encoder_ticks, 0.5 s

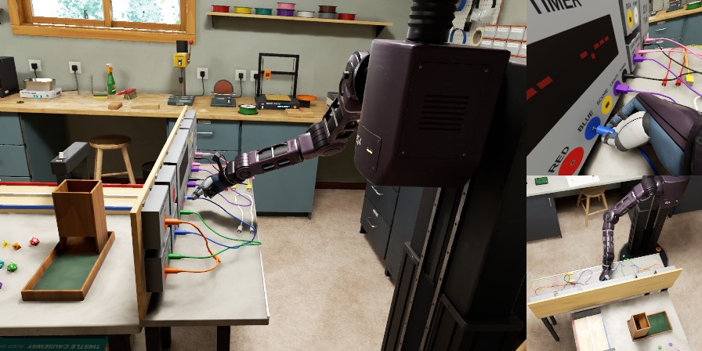R joints -3 50 -9 69 22 -21 117, 465 -505 76, 73 31 -61, 19 -95 -25, 2, tips 14 27 105, 16 47 107, 6 38 53, -8 36 48, -18 35 43. Torso joints 791. Base. Camera 347 619 611, -8 -92 -38, -100 6 6
2011,2617,1946,2838,2298,1810,3377,2,14,27,105,16,47,107,6,38,53,-8,36,48,-18,35,43,791,0,0,2048

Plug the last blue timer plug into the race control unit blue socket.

2019,2587,1980,2857,2251,1750,3396,0,17,47,98,17,29,99,6,38,53,-9,37,47,-18,35,43,791,0,0,2048
